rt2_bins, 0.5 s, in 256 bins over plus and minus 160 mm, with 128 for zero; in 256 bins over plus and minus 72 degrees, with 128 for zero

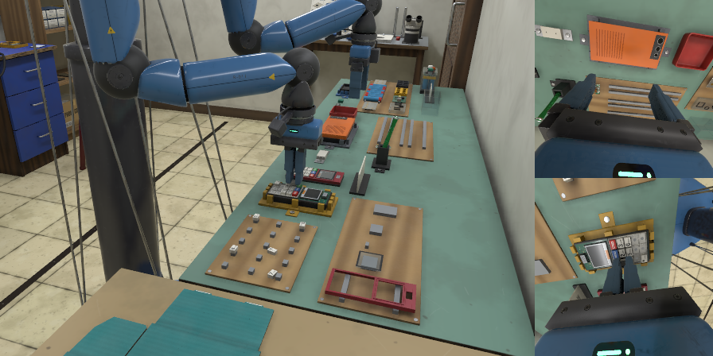R 363 -47 46, 0 0 -100, -100 -6 0, 9. L 407 383 137, 0 0 -100, 0 100 0, 94. Base. Camera 608 -871 440, -31 85 -42, 93 35 2

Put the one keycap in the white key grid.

0 128 128 123 128 128 127 235 128 128 128 128 128 128 0 128 128 128
